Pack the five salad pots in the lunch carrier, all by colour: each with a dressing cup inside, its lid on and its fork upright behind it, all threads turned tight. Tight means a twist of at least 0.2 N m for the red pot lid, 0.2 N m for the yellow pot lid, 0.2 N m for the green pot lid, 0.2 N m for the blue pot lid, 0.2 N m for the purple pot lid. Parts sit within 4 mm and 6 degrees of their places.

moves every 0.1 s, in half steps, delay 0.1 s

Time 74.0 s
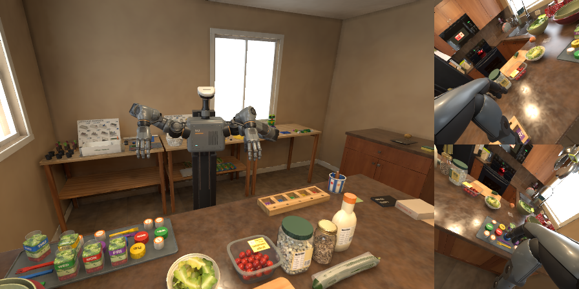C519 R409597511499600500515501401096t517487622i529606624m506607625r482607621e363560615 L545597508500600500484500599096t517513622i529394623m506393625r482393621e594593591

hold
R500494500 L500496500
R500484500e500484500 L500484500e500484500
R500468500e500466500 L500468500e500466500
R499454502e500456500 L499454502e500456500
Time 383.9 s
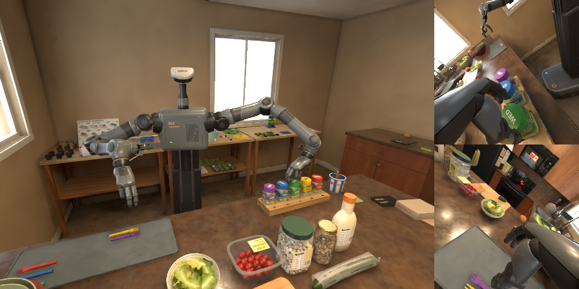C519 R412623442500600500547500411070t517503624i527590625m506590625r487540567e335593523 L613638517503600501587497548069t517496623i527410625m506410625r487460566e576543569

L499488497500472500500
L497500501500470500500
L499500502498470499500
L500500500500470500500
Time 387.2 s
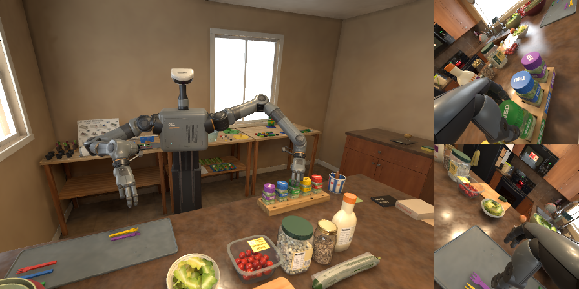C519 R412623442500600500546500411070t517503624i527590625m506590625r487540567e335593523 L613642518501600500531499595049t518488623i526423625m506422624r487460564e571540586

L502500501500588500500t500479497i499513498r500500497
L501500503500588500500t498479497
L499500502500576500500t496479497r500500497
L501500503500560500500
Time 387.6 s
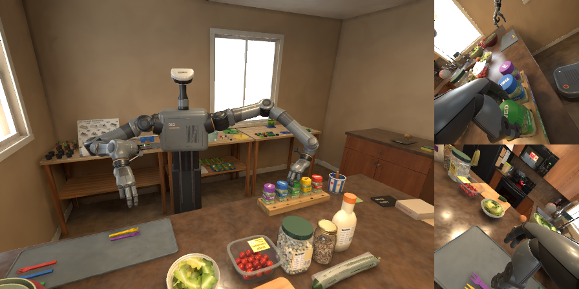C519 R412623441500600500546500411070t517503624i527590625m506590625r487540567e335593523 L613642518500600500580500559048t523487624i526423625m506423624r487460561e576545573

L502502501500536500500t490479496r500499497
Li500509498m500513497
hold
Lt489481496r500499498
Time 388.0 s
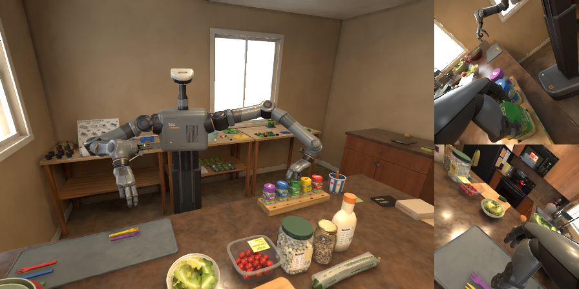C519 R412623442500600500547499412070t517503624i527590625m506590625r487540567e335593523 L613642519500600500591500542045t523485623i526426624m506422624r487459558e577547566

L505502493501506498500
L505502493501528498500
L505502493500550500500t488481496i500508499r500499500
L507504492500560500500
L506504490499560497500t488482496i499508499m500517496
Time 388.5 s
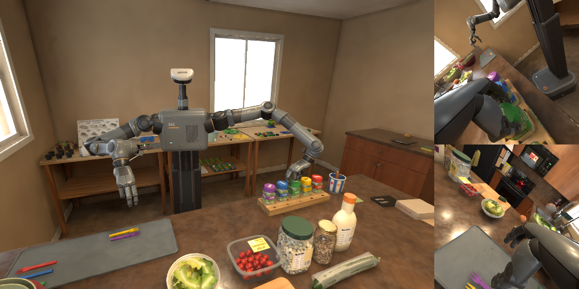C519 R412623442500600500547499412070t517503624i527590625m506590625r487540567e335593523 L613642520500600501598500521038t520481623i526431623m506421625r486457556e578550561

L502504486498540499500
R500502496 L499504482t489487497
hold
hold
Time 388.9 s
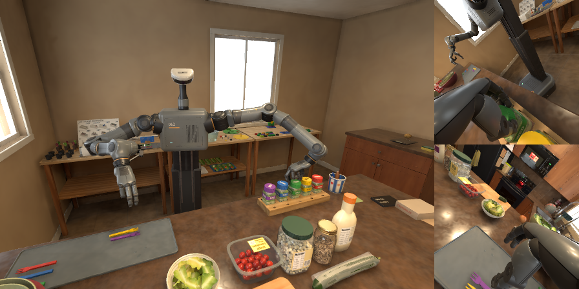C519 R412623442500600499547499412070t517503624i527590625m506590625r487540567e335593523 L614641521500600501600500499031t519478622i525436623m506423625r486457557e578550558

Lt493492498m500512497
Lt498497499m500504499
Lt500501500i500499500m500499500
L498506480498502499500t499501500i500498500m500499500
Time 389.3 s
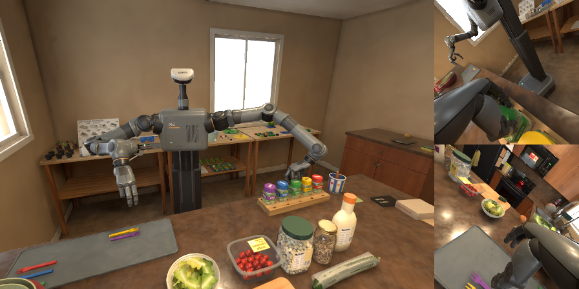C519 R412623442500600499547499412070t517503624i527590625m506590625r487540567e335593523 L614641520500600501600500498033t521478622i525436623m506422625r486457557e578550558

L497506481t498502500i500497500m500498500
R502502494 L498504484t497501500i500498500m500499500
Lt497505500i501492501m500496500r500501501
Lt495511500i502482501m500492499r500501505
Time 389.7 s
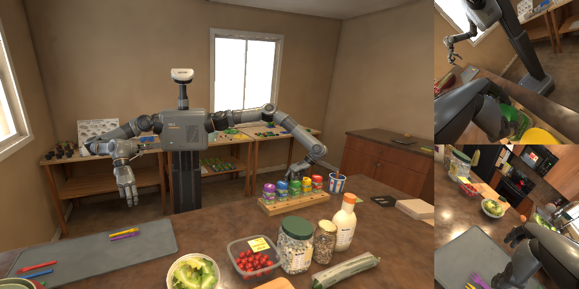C519 R412623442500600500546499411070t517503624i527590625m506590625r487540567e335593523 L614642520500600501600500497040t521482623i525432623m506419625r486457557e578551558

Lt495512500i502479501m500492499r500503507
L500502496t495511500m500497499r500502507
R500500500 Lt498504500i500497500r500501505
R502500501 L500500504500498500500t500498500i500503500m500502500r500500503
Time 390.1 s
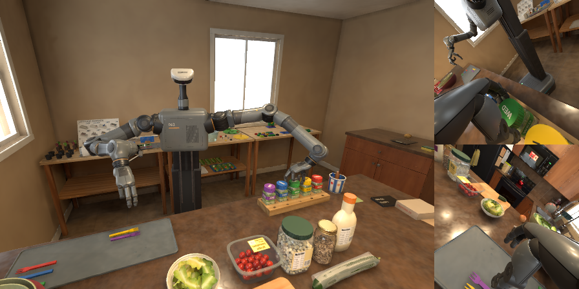C519 R412623441500600500546500411070t517503624i527590625m506590625r487540567e335593523 L614642517500600500600500496067t516495623i527411624m506412624r487460564e578551557

L500500504
Lm500501501r500500501
Lt501498501
L498500499
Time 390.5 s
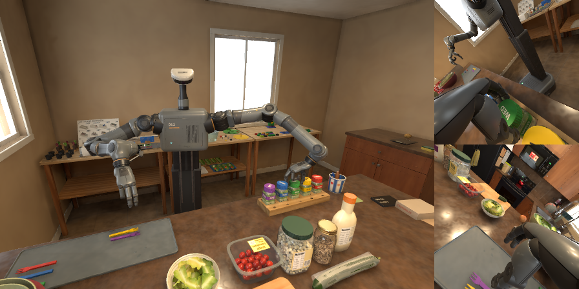C519 R412623442500600500546500411070t517503624i527590625m506590625r487540567e335593523 L614642518500600500600500497061t516492623i527415624m506415625r487460566e578551557

L498498499
R497500501 L499496497
L499496497
R497500501
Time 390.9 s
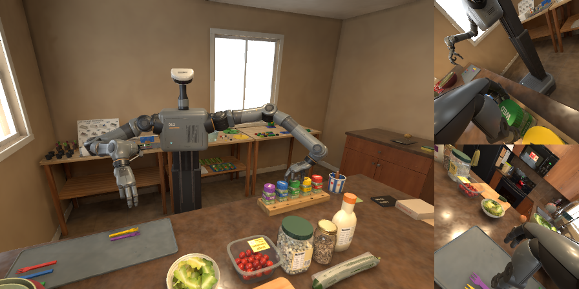C519 R412623442500600500547500411070t517503624i527590625m506590625r487540567e335593523 L614642518500600500600500498060t517491624i527415624m506415625r487460566e578551558

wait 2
Lm500499500
L500498500t500504500i500497501m500496500
L500494500t500509499i501491500m500489499
L498490499t500510499i501491500m500486499
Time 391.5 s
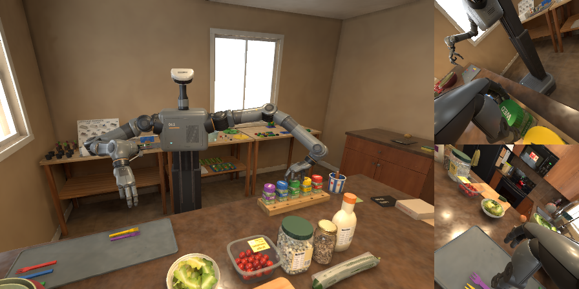C519 R412623442500600500547500411070t517503624i527590625m506590625r487540567e335593523 L614641518500600500600500498064t517493624i527413625m506413625r487460566e578550558

L498484499t500507500m500488499
L498476499m500492499
L497466497500496500500m500498500
L490458492500486500500m500501500
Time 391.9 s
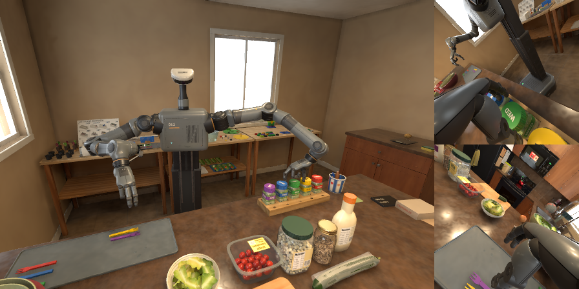C519 R412623442500600500547500411070t517503624i527590625m506590625r487540567e335593523 L614637518500600500600500498083t517502624i528405625m506399624r487460566e578549559

L483460482500460500500m500503501
L476466475500432500500m500505501
L468474467500412500500
L464480461500402500500e482488592
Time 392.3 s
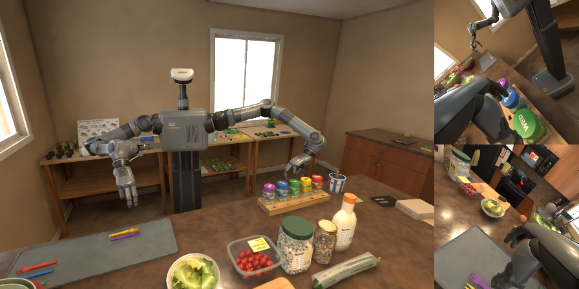C519 R412623442500600500546500411070t517503624i527590625m506590625r487540567e335593523 L609629512501600501591499542081t517502624i528405625m506404625r487460566e576544573

L462486461500398500500
L462490461499398502500
R500500500 L467492465500404500500
L471492466498412499500
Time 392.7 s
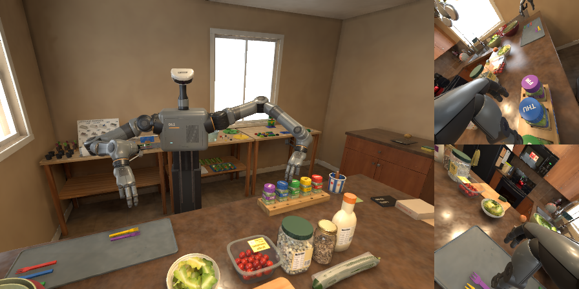C519 R412623442500600500547500411070t517503624i527590625m506590625r487540567e335593523 L602627505500600502547499588080t517502624i528405625m506404625r487460566e572543587

L473492472498426499500
L479494478498446499500
L483498482498462499500
L487498484498466499500
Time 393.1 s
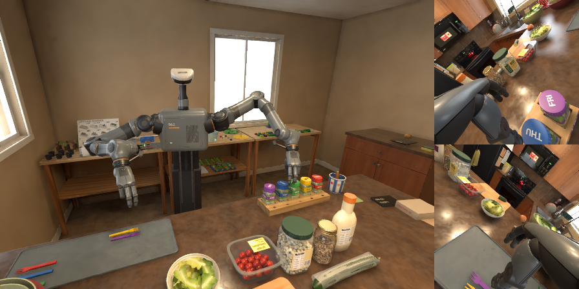C519 R412623442500600500547500411070t517503624i527590625m506590625r487540567e335593523 L597625499500600501497499600080t517502624i528405625m506404625r487460566e565534592

L487498484500466500500
L485498483500466500500
L482496482500466500500e491478485
L480494481499466502500e501504503
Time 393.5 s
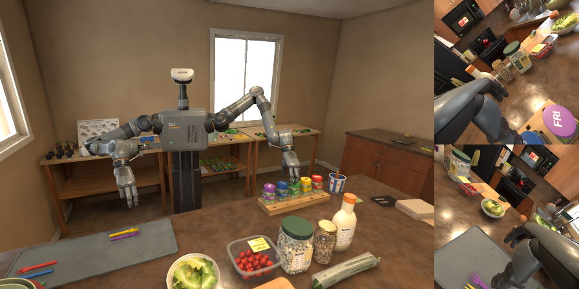C519 R412623442500600500546500411070t517503624i527590625m506590625r487540567e335593523 L594624495500600502473499596080t517502624i528405625m506404625r487460566e563527588

L480494479498464499500e509520510
L486494481498468499500
L494496489498482499500
hold
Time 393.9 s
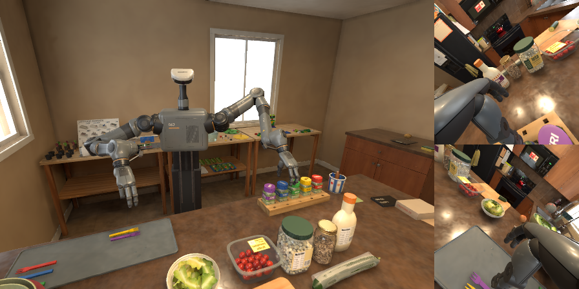C519 R412623442500600500546500411070t517503624i527590625m506590625r487540567e335593523 L591623491500600501454499589080t517502624i528405625m506404625r487460566e565530589

hold
hold
B500500504
B500500516
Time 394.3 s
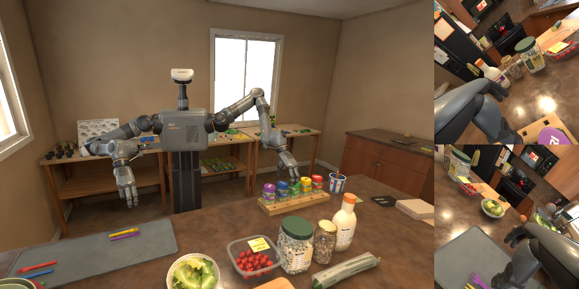C519 R412623442500600500547500411070t517503624i527590625m506590625r487540567e335593523 L591623491500600501454500589080t517502624i528405625m506404625r487460566e565531589

B500500535
R504498500 L503500503 B500500551
B500500555
B500500546
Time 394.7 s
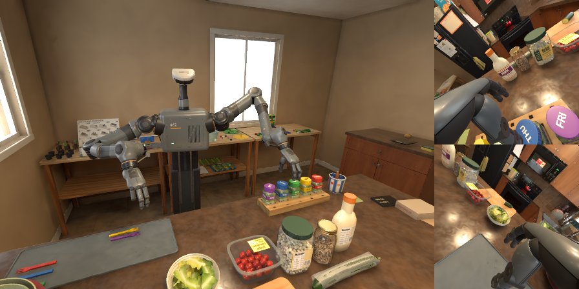C519 R427623438501600500556500417070t517503624i527590625m506590625r487540567e340594513 L599623507500600501445499583080t517502624i528405625m506404625r487460566e563530599

B500500528
R494502500
L493498495
hold
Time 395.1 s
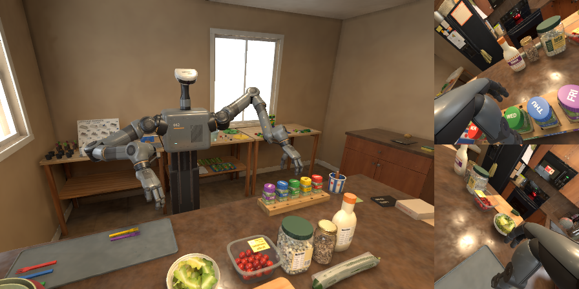C519 R437623437500600500562500421070t517503624i527590625m506590625r487540567e347593503 L604623518500600500439500579080t517502624i528405625m506404625r487460566e561530610

hold
hold
hold
hold
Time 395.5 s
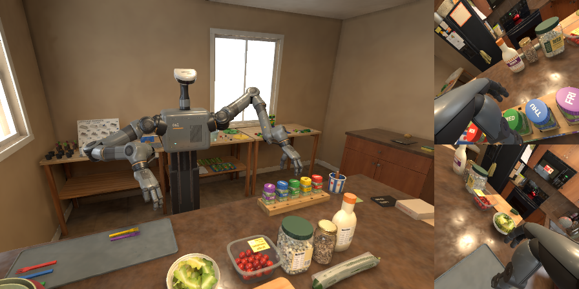C519 R436623437500600500561500421070t517503624i527590625m506590625r487540567e346593504 L604624517500600501439500579080t517502624i528405625m506404625r487460566e561531609

hold
L475514481500510500500t500499500i500501500m500502500
L453528466500518500500t500497501i500503501
L449534462500520500500t500499500i500501500
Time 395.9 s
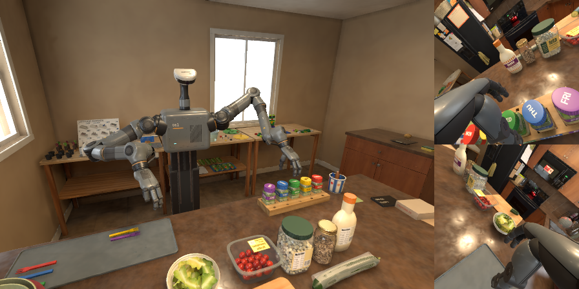C519 R436623437500600500561500421070t517503624i527590625m506590625r487540567e346593504 L599626514500600501444500583078t517501624i528406625m506406625r487460566e563532608

L457530467500516500500t500496500i500503500m500501499
L473518481t500491500i500505500m500504499r500500497
Lt500501500i500499500m500499500r500500501
Lr500500501
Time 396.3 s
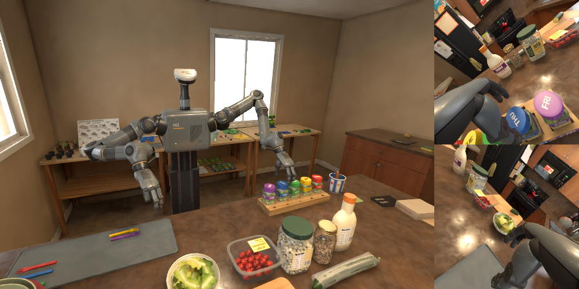C519 R436623437500600500561500421070t517503624i527590625m506590625r487540567e346593504 L593631509500600501450499587069t517495624i528410625m506408624r487460565e566535605

Lt500506499m500498500
L502502501t500500499i500503500m500503500
L502518501498502499500t500498500m500505500
L504534502t500498500i500501500m500501500
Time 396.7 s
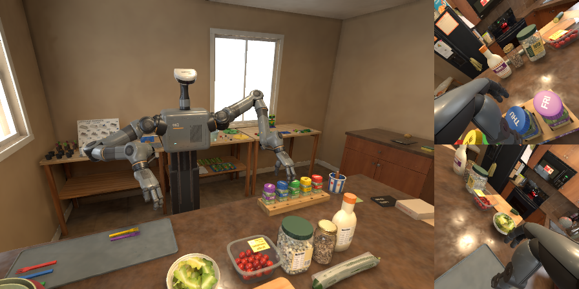C519 R436623437500600500561500421070t517503624i527590625m506590625r487540567e346593504 L593631509500600501451500587074t517499624i528409625m506408624r487460567e566535605

L502540501t500494500i500502500m500503500r500500499
L501538498499500502500t500499500m500501500r500500499
L501528498t500496500i500503500m500503500
R498500499 L500518500t500501500i500501500m500501500r500500501
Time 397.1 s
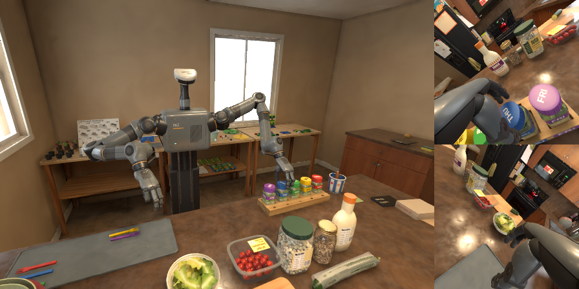C519 R436623437500600500561500421070t517503624i527590625m506590625r487540567e346593504 L594639509500600500451500587068t517495624i527411625m506411625r487460566e569538603

Lr500500501
L500502500t500501500i500499500
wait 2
Lt500498500i500502500m500503500
Lt500496500i500504500m500505500
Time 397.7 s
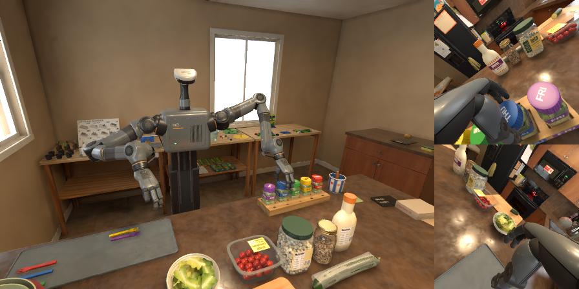C519 R436623437500600500561500421070t517503624i527590625m506590625r487540567e346593504 L594641509500600500451500587067t517495624i527411625m506412625r487460567e570540602

Lt500496500i500504500m500505500
Lt500496500i500504500m500505500
Lt500496500i500505500m500505500
R502500501 L501500503t500496500m500505500
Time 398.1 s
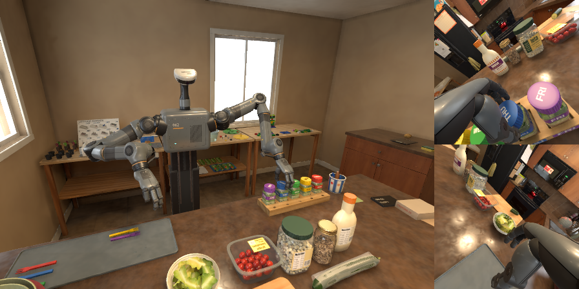C519 R436623437500600500561500421070t517503624i527590625m506590625r487540567e346593504 L594641509500600500451500587058t517491624i527416625m506418625r487460567e570540602

Lt500496500i500505500m500505500
Lt500501500i500505500m500501500
Li500505500
Lt500497500i500501500m500502500
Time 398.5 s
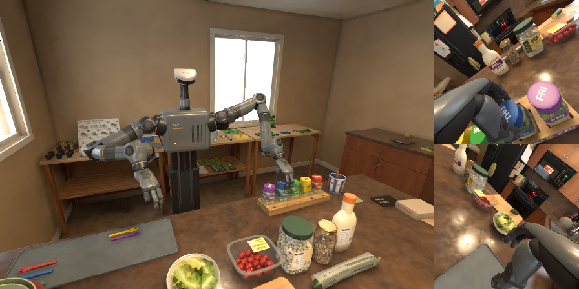C519 R436623437500600500561500421070t517503624i527590625m506590625r487540567e346594504 L594641509500600500451500587053t517490624i526421625m506420625r487460567e570539602

Lt500487499i500503500m500506499r500500498
Lt501479498i500507499m500509498r500500497
L500500500500502500500t501478497i499510498m500511497
L500500500500522500500t501478497i499512498m500513497r500500497
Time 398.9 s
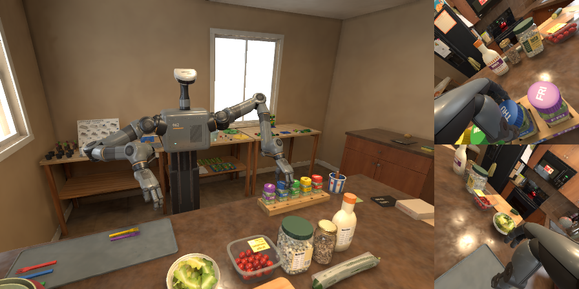C519 R436623437500600500561500421070t517503624i527590625m506590625r487540567e346594504 L594641509500600500451500587050t517487624i526421625m506421625r487460565e570539602

L499500502500540500500r500500497
L499500502500538500500r500500497
L499500502500526500500r500500497
L501500503500522500500
